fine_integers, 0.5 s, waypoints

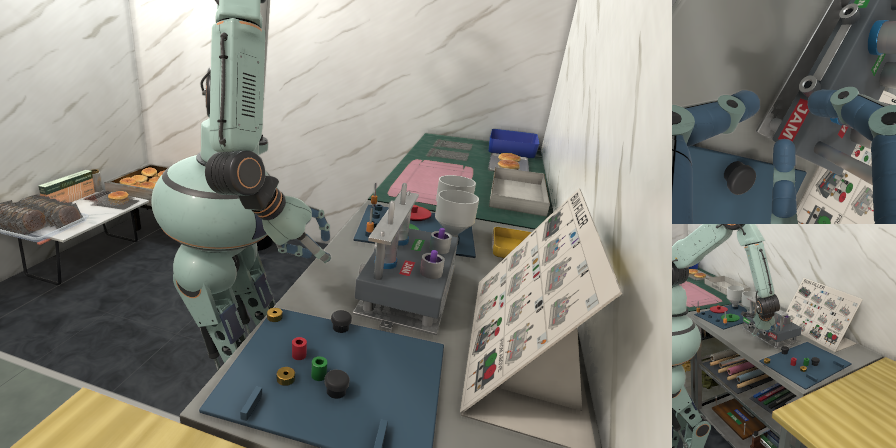R 316 -228 121, 39 56 -73, 85 9 52, 40, tips 0 -28 146, 24 14 146, -24 14 146. Base. Camera 604 -993 543, -29 87 -41, 94 34 5
31581,-22788,12075,-17573,-22887,-11426,3993,0,-2809,14602,2437,1380,14603,-2395,1411,14639,0,0,0

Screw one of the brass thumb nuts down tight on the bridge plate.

30045,-26112,10704,-10661,-29301,-6298,4025,0,-2815,14601,2509,1402,14600,-2407,1410,14634,7,-3,0
